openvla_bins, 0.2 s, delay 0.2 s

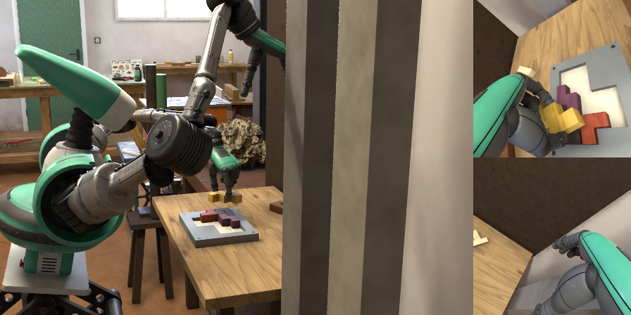R 73 -145 1225, 0 97 24, 96 -7 28, 96, tips 15 -12 123, 21 106 124, 4 106 125, -13 107 122, -28 104 102. L -42 105 1645, 0 97 24, -63 -19 76, 25, tips 15 -19 124, 16 -74 125, 6 -45 63, -10 -42 56, -22 -41 51. Base. Camera 584, 0 -97 -24

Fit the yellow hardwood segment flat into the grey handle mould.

128 128 128 128 128 128 255 128 128 128 128 128 128 128 128 128 128 128 128 128 128 128 125 141 115 127 147 134 27 128 128 128 128 128 128 128 128 128 128 128 128 128 128 128 128 128 128
